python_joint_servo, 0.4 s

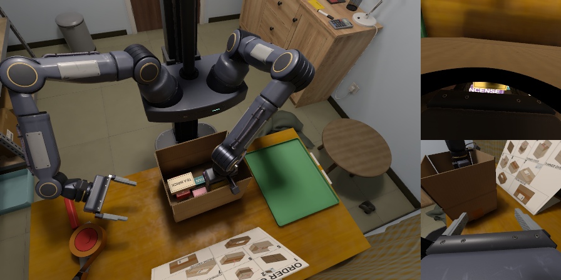R joints 70 53 34 85 21 62 52, 457 -360 155, 37 83 -42, 92 -40 0, 108. L joints -12 68 19 87 -53 49 66, 468 -31 76, 0 0 -100, 3 -100 0, 74. Torso joints 565. Base. Camera 741 -224 918, -47 23 -85, 34 94 7
right.servo_j([1.228, 0.933, 0.595, 1.491, 0.362, 1.083, 0.901])
right.gripper.move(0.108)
left.servo_j([-0.218, 1.190, 0.335, 1.516, -0.917, 0.847, 1.160])
left.gripper.move(0.074)
torso.move(0.565)
base.move(0.000, 0.000, 0.000)

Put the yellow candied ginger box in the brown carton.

left.servo_j([-0.220, 1.218, 0.318, 1.508, -0.930, 0.820, 1.168])
left.gripper.move(0.071)
